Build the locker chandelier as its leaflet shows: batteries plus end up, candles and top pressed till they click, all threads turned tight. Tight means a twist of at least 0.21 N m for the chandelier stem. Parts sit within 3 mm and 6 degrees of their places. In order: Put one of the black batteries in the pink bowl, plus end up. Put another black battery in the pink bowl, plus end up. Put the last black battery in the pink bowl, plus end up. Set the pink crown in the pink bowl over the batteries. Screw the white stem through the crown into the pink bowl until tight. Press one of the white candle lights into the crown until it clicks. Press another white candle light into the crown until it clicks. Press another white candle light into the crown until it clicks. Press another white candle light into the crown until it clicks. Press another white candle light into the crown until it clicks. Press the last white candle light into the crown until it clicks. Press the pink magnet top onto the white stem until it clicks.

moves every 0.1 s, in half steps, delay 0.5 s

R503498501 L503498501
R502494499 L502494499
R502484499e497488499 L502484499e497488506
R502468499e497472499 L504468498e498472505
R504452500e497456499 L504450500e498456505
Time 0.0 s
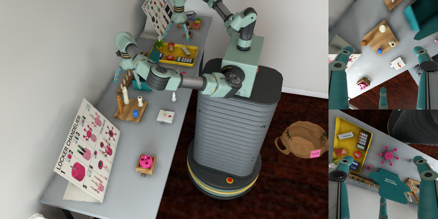C546 R524724622500600500465500406142t500418647i571541647m429541647e571683670 L456738536500600500535500594142t500582647i571459647m429459647e498690479

R504440500e498446496 L504438500e499446507
R504434500e498442496 L504434500e499444510
R502438499e498444496 L503440501e498446508
R502442499e496446497 L502442499e498448508
R502446499e497450499 L502446499e498448508
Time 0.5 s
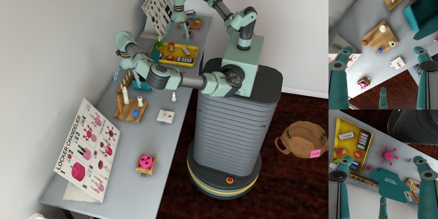C546 R523721622500600500465500406142t500418647i571541647m429541647e571679670 L456735536500600500535500594142t500582647i571459647m429459647e498685480

R502448499e497450499 L502446499e498450508
R503450501e497452499 L503448501e497452506
R503448501e497452499 L503446501e497452506
R504448500e496452500 L504448500e497452506
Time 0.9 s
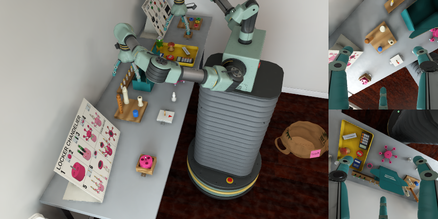C546 R524711622500600500465500406142t500418647i571541647m429541647e571671670 L457725536500600500535500594142t500582647i571459647m429459647e498678480

R504446498e497450499 L504446500e497450506
R504448498e496452500 L504448498e497452506
R502456499e495458503 L502456499e496456505
R503474501e495472503 L502474499e496472505
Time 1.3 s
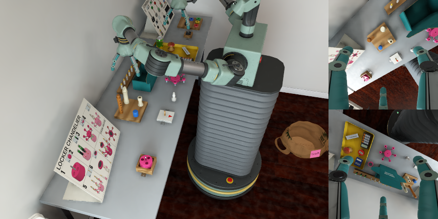C546 R524702622500600500465500406142t500418647i571541647m429541647e571662670 L456716536500600500535500594142t500582647i571459647m429459647e498668480

R503488501
hold
hold
hold
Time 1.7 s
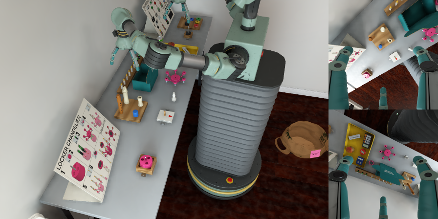C546 R524692621500600500465500406142t500418647i571541647m429541647e571651670 L456706536500600500535500594142t500582647i571459647m429459647e498657480

L504494500
Rt500501500i499500500m501500500
R505494502t500509500i492496500m508496500
R510490506t500512500i490494500m510494500
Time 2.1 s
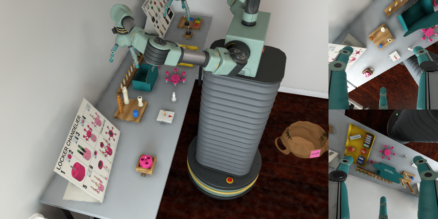C546 R524690622500600500465500406142t500418647i571541647m429541647e571650670 L456705536500600500535500594142t500582647i571459647m429459647e498656479

R518496517500502500500t500511500i491494500m509494500
R531510528500504500500t500508499i491495499m509495499
R542528543501508502500t500506500i491495500m509495500
R552540554501510502500t500505500i491495500m509495500
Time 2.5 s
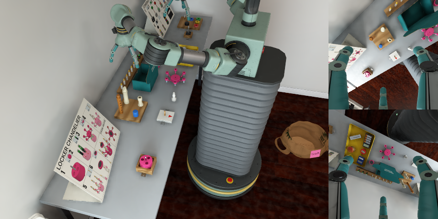C546 R524690622500600500465500406142t500419647i570541647m430541647e571649670 L456704536500600500535500594142t500582647i571459647m429459647e498656479

R554538566500510500500t500506500i490494500m510494500
R555526575500510500500t500507500i490494500m510494500
R548514576500510500500t500508500i490494500m510494500
R541508567500508500500t500508500i490494500m510494500
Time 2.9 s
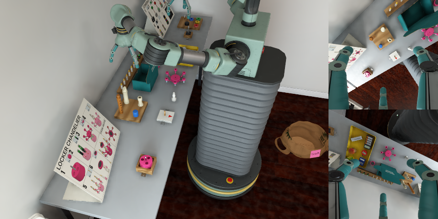C546 R527690625500600500463500407116t500433647i557533647m443533647e574650672 L456704536500600500535500594142t500582647i571459647m429459647e498656479

R529510550500506500500t500508500i490494500m510494500
R518514529t500508500i490494500m510494500
R509514513t500508500i489494500m511494500
R504508503t500511500i489494500m511494500
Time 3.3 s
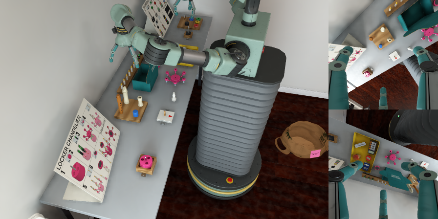C546 R537697638500600500457500410090t500442647i544525647m456525647e588657683 L456704536500600500535500594142t500582647i571459647m429459647e498656479

Rt500512500i489494500m511494500
Rt500512500i495497500m505497500
Rt500512500i495497500m505497500
Rt500513500i496498500m504498500
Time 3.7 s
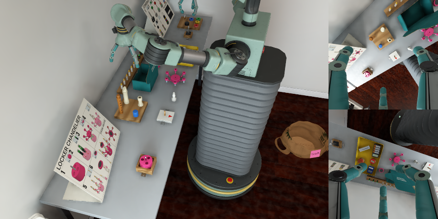C546 R541699645499600500455499411068t500451647i534519647m466519647e595659686 L457704536500600500535500594142t500582647i571459647m429459647e498656479

Rt500504499i493496498m507496498
Rt500514494i479488489m521488489
R504494498t500504499i496497498m504497498
Rt500512496i489494494m511494494
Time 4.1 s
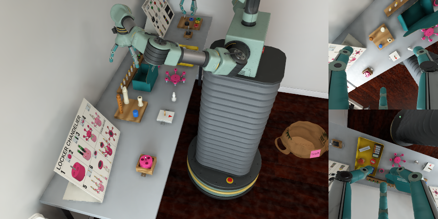C546 R541700645500600500455500411043t500465647i523513647m477513647e595660686 L456704536500600500535500594142t500582647i571459647m429459647e498656480

Rt500497503i511506505m489506505
hold
hold
Ri505503502m495503502
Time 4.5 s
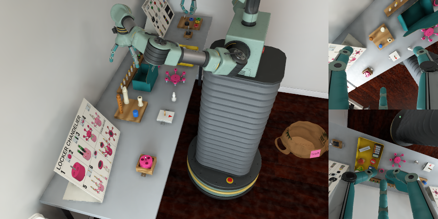C546 R541700645500600500455500411013t500479644i510506642m490506642e595660686 L456704536500600500535500594142t500582647i571459647m429459647e498656479

B500500505
B501501513
B502502523
B502503531
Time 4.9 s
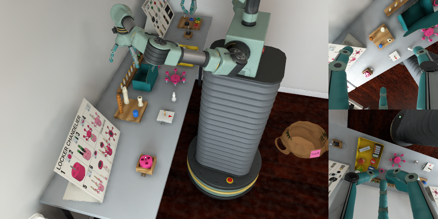C546 R541700645500600500455500411024t500479646i517510645m483510645e595660686 L456704536500600500535500594142t500582647i571459647m429459647e498656479

B502503540
B503503548
B504504556
B504505563
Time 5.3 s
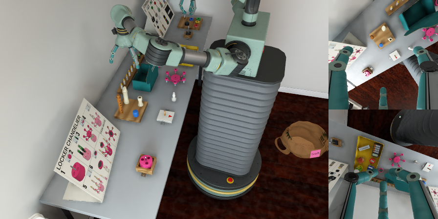C546 R539700644499600500457500410029t500477646i520511646m480511646e593660686 L457704533500600500533500594142t500582647i571459647m429459647e499656478

B505505569
B505506574
B505506578
B505507582
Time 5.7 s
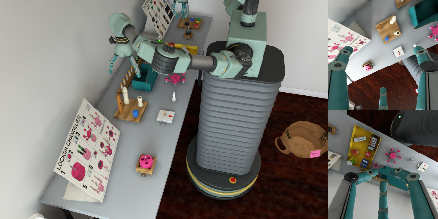C546 R524700632500600500470500405029t500477646i520511646m480511646e571660681 L459704510500600500519500598142t500582647i571459647m429459647e509656461

B505507585
B505507586
B505506586
B506506586
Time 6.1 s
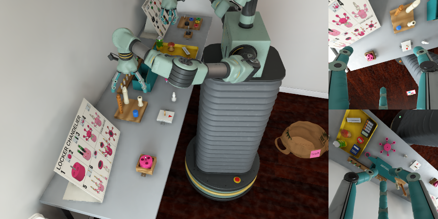C546 R505700610500600500491500400029t500477646i520511646m480511646e541660668 L467704478500600500498500600142t500582647i571459647m429459647e526656440

B506507585
R503498501 B505507582
B505506578
B505505574
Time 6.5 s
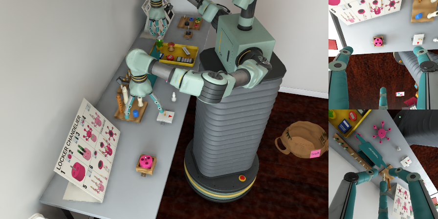C546 R491700581500600500515500401029t500477646i520511646m480511646e511660646 L486704443500600500474500597142t500582647i571459647m429459647e552656421

B505505569
B504505563
B503505556
B503504549
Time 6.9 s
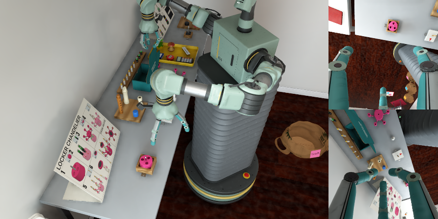C546 R483700554500600500535500406029t500477646i520511646m480511646e493660625 L507704418500600500454500589142t500582647i571459647m429459647e574656411

B503503540
B502502532
B501502523
B501501514
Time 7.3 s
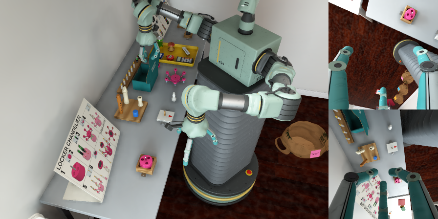C546 R483700525500600500554500416029t500477646i520511646m480511646e475660593 L535704398500600500437500577142t500582647i571459647m429459647e605656405

hold
hold
hold
hold
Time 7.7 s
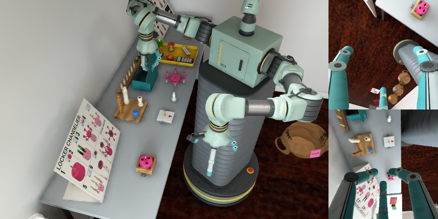C546 R484700513500600500562500421029t500477646i520511646m480511646e470660581 L548704391500600500430500571142t500582647i571459647m429459647e615656405

hold
hold
R501498511
R497498524
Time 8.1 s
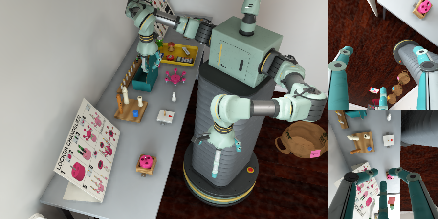C546 R484700511500600500563500422029t500477646i520511646m480511646e469660578 L550704390500600500429500570142t500582647i571459647m429459647e619656405

R494504544500498500500
R490512560500496500500
R485524581500494500500
R482532596500492500500
R480538609502488499500
R479542616502486499500
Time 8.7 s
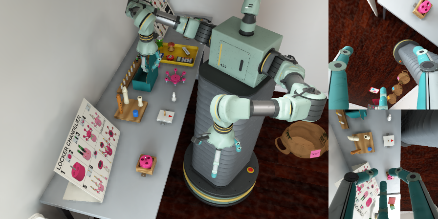C546 R484700514500600500563500422029t500477646i520511646m480511646e470660581 L550704390500600500429500570142t500582647i571459647m429459647e618656405

R477546617501486502500
R478548619501488502500
R478548619501488502500
R480548618502488499500
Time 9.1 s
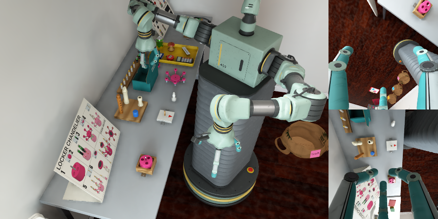C546 R481704525500600499565500424029t500478646i520511646m480511646e471665592 L550704390500600500429500570142t500582647i571459647m429459647e618656405

R479548616502486499500
R479548616503486501500
R477548617501486502500
R477548617501486502500e582540571
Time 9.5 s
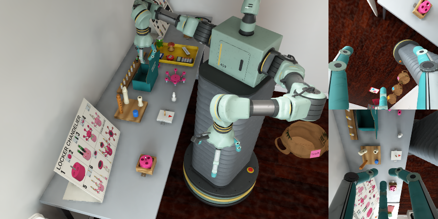C546 R477712545500600499571500430029t500478646i520511646m480511646e478675613 L550704390500600500429500570142t500582647i571459647m429459647e618656405

R478548619501486502500e591514571
R480548618503486501500e589496563
R480546618501486502500e587494555
R479548616501486502500e575502541
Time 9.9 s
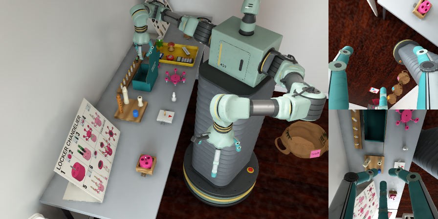C546 R472722569500600500577499437029t500477646i520511646m480511646e494691633 L550704390500600500429500570142t500582647i571459647m429459647e618656405

R477550617501486502500
R476550615501488502500
R477550617501488502500
R479550616501488502500
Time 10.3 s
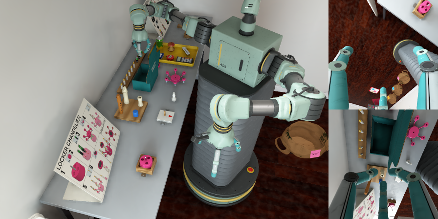C546 R469730587500600500582499442029t500477646i520511646m480511646e506694642 L549704390500600500429500570142t500582647i571459647m429459647e618656405

R482550617501486502500e534506513
R483550616501486502500e525510509
R485552615501486502500e516514505
R488552616503486501500e513514502
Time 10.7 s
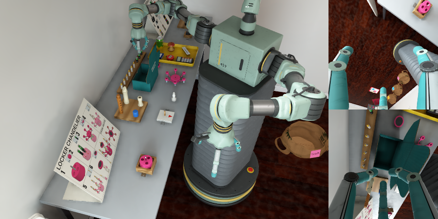C546 R464740610500600499587499450029t500477646i520511646m480511646e522694650 L550704390500600500429500570142t500582647i571459647m429459647e618656405

R490556615503486501500
R492558616501488502500
R494560615501488502500
R496558614501488502500
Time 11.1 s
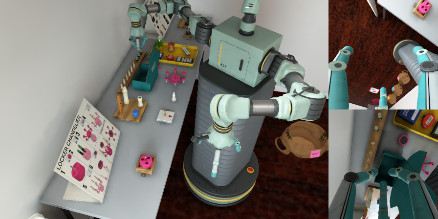C546 R460749628500600499590500457029t500477646i520511646m480511646e527695652 L550704390500600500429500570142t500582647i571459647m429459647e618656405

R497558607501486502500
R497556599501488502500e465526485
R498552585501490502500e461530483
R501546568
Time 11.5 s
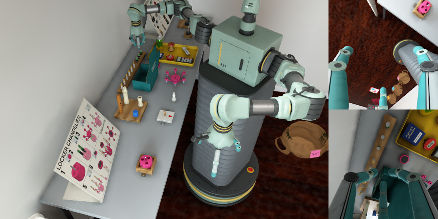C546 R458759648500600500593499464029t500477646i520511646m480511646e528697652 L549704390500600500429500570142t500582647i571459647m429459647e618656405

R502536545503496501500
R504528528
R503514514
hold
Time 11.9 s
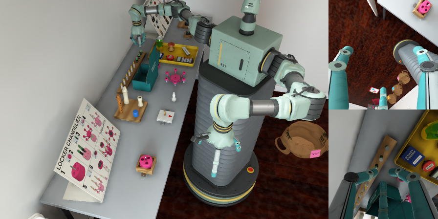C546 R457770667500600499596500472029t500477646i520511646m480511646e525700651 L550704390500600500429500570142t500582647i571459647m429459647e618656405

hold
hold
hold
hold
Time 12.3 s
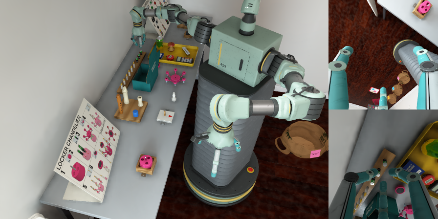C546 R457778677500600500597500475029t500477646i520511646m480511646e519705648 L549704390500600500429500570142t500582647i571459647m429459647e618656405

R502498499
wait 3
R503504501
R504514503500502500500
R506528506
R507540508498502501500
R506546506498502501500
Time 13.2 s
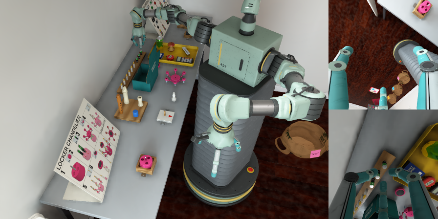C546 R457778678500600500597500475029t500477646i520511646m480511646e519705647 L550704390500600500429500570142t500582647i571459647m429459647e618656405

R504544503
R503536501
R503524501
R504512500
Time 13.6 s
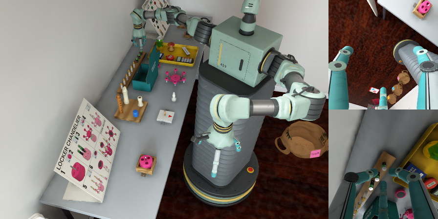C546 R457782678500600500596500474029t500477646i520511646m480511646e518706647 L550704390500600500429500570142t500582647i571459647m429459647e618656405

hold
hold
hold
hold
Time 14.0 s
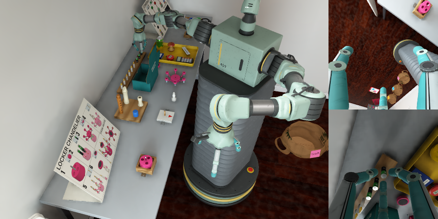C546 R457790679500600499596500473029t500477646i520511646m480511646e516711644 L549704390500600500429500570142t500582647i571459647m429459647e618656405

Rt500505500i496498500m504498500
hold
Rt500505500i496498500m504498500
R502496499t500505500i496497500m504497500
Rt500505500i496497500m504497500
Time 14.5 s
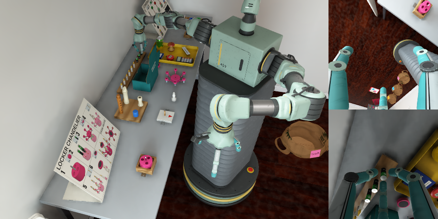C546 R457791679500600499596500473029t500477646i520511646m480511646e515712644 L550704390500600500429500570142t500582647i571459647m429459647e618656405

Rt500505500i496497500m504497500
Rt500505500i495498500m505498500
Rt500500499i499500500m505498500
Rt500502499i497498498m503498498
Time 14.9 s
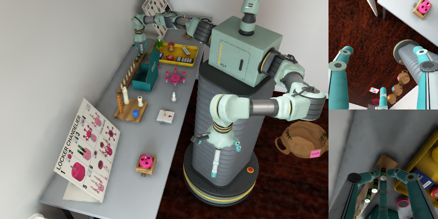C546 R457791679500600499596500473019t500484647i515509647m485509647e515712644 L550704390500600500429500570142t500582647i571459647m429459647e618656405

Rt500505497i492495495m507496495
Ri493496496m505497496
hold
hold
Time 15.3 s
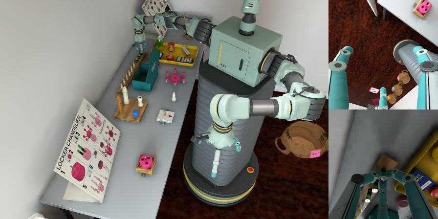C546 R457791679500600499596500473011t500488647i513507647m488507647e515712644 L550704390500600500429500570142t500582647i571459647m429459647e618656405

hold
R503490501
R503480501
R503462496
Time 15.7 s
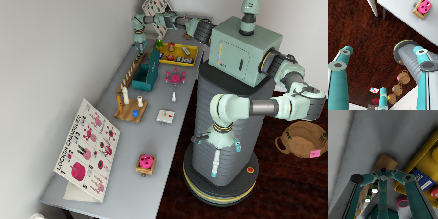C546 R457791679500600499596500473010t500488646i512507646m489506646e515712644 L549704390500600500429500570142t500582647i571459647m429459647e618656405

R504442491e524472519
R504428475502500499500e534464525
R505418451e542462527
R505420422
R505428400t500505498i493495496m506497497
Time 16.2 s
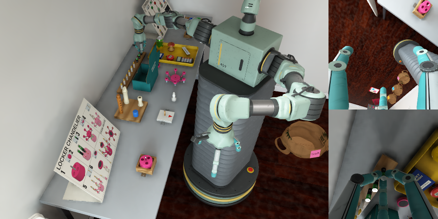C546 R457790679500600499596500473010t500488646i512507646m489506646e516710645 L549704390500600500429500570142t500582647i571459647m429459647e618656405

R505440383t500506498i492494496m507496497
R505452375m508496496
R502460369t500506497e501492502
R502468369i491495495e492498498
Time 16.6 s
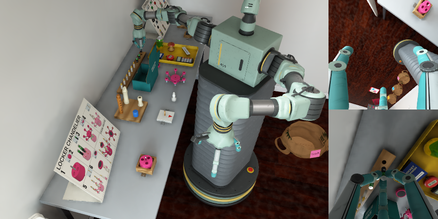C546 R457778674500600500596500473010t500488646i512507646m489506646e523704649 L550704390500600500429500570142t500582647i571459647m429459647e618656405

R501472368498498501500e483504493
R503474367e472500490
R503476367e463500486
R503478368e450502479
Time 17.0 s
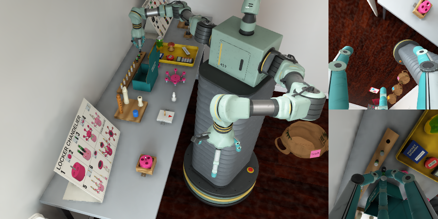C546 R458769656500600501596500473010t500488647i512507647m489506646e528700652 L550704390500600500429500570142t500582647i571459647m429459647e618656405

R503478368e444500476
R503480367e436498471
R503482367e428496464
R503482367e419492455
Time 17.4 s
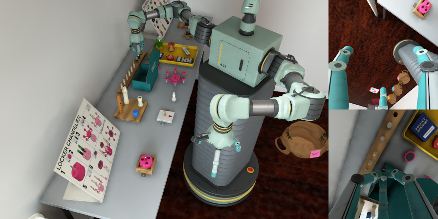C546 R457764633500600501596501474009t500488646i512507646m489506646e526700651 L549704390500600500429500570142t500582647i571459647m429459647e618656405

R501482368e417484452
R501482368e413478445
R503482367
R505482367
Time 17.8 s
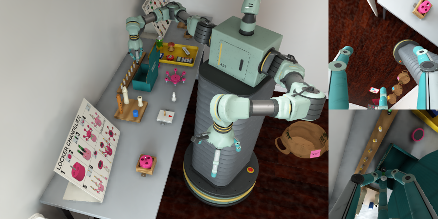C546 R457760607500600501596500474009t500488646i512507646m489506646e514700646 L549704390500600500429500570142t500582647i571459647m429459647e618656405

R510488367i492494495
R517492368
R524498369
R527502369497498499500
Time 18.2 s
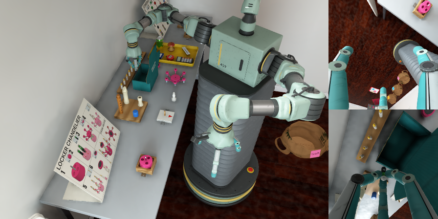C546 R457758583500600501596500474009t500488646i512507646m489506646e499697637 L549704390500600500429500570142t500582647i571459647m429459647e618656405

R530506370
R531506369
R531506369e441468366
R531504369
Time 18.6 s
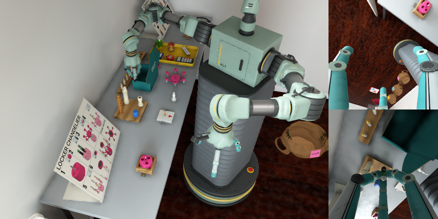C546 R458756563500600501596500474009t500488646i512507646m489506646e487690626 L549704390500600500429500570142t500582647i571459647m429459647e618656405

R530504370
R530504370
R530506370
R530506370
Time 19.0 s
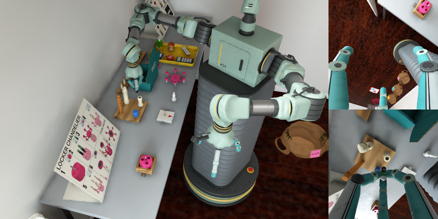C546 R462758540500600501597500475009t500488646i512506646m489506646e474682607 L549704390500600500429500570142t500582647i571459647m429459647e618656405

R530506370
R530506370
R530508370500498500500e512508359
R530508370
